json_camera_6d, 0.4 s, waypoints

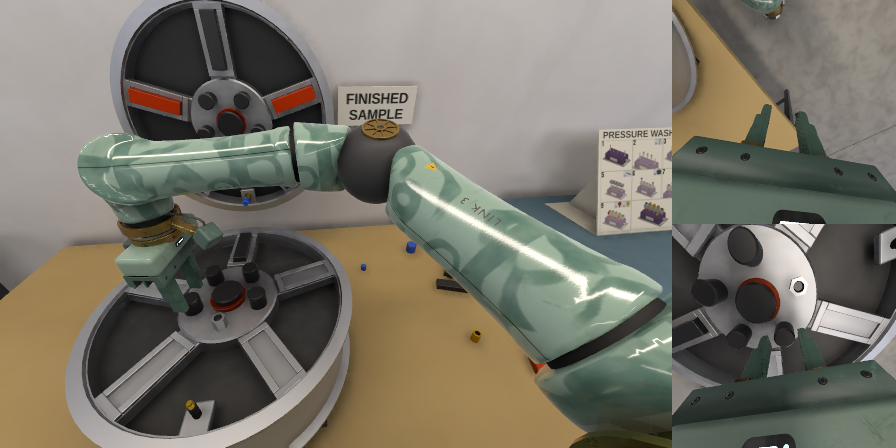R -242 112 417, 0 83 56, -3 56 -83, 38. L -504 258 81, 0 83 56, -67 41 -61, 35. Base. Head -32 34. Camera 529, 0 -83 -56
{"right": {"position": [-0.242, 0.112, 0.417], "rotation": [1.000, 0.016, -0.025, -0.030, 0.562, -0.827], "gripper": 0.038}, "left": {"position": [-0.504, 0.258, 0.081], "rotation": [0.739, 0.372, -0.562, -0.674, 0.412, -0.614], "gripper": 0.035}, "base": [0.000, 0.000, 0.000], "head": [-0.553, 0.593]}

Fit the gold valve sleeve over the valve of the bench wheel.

{"right": {"position": [-0.159, 0.090, 0.410], "rotation": [1.000, 0.015, -0.026, -0.030, 0.561, -0.827], "gripper": 0.038}, "left": {"position": [-0.503, 0.258, 0.081], "rotation": [0.739, 0.372, -0.561, -0.674, 0.412, -0.614], "gripper": 0.035}, "base": [0.000, 0.000, 0.000], "head": [-0.552, 0.594]}
